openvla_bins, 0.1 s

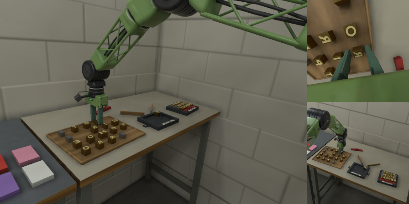R -263 94 882, -8 95 30, -77 -25 59, 40. Base. Camera 395, 8 -95 -30

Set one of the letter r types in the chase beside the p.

128 128 128 128 128 128 31 128 128 128
